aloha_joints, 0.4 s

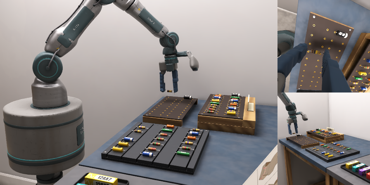R joints -15 34 96 -7 44 133, 614 135 71, 11 -6 -99, 91 -39 13, 49. Torso joints 161. Camera 392 -1283 394, 3 97 -23, 100 -3 -1
[-0.264, 0.596, 1.676, -0.125, 0.775, 2.325, 0.55, 0.161]

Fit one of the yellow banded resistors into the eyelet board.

[-0.347, 0.721, 1.517, -0.119, 0.815, 2.397, 0.47, 0.161]
